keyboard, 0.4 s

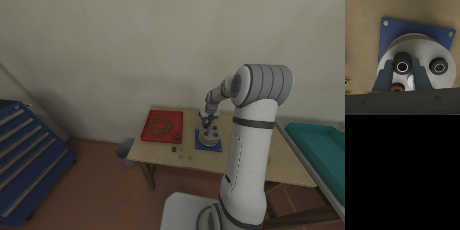R 231 577 544, 0 100 1, 99 0 10, 29. Base. Head 10 42. Camera 703, 0 67 74, 100 0 0

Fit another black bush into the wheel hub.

> f7 w1 x29
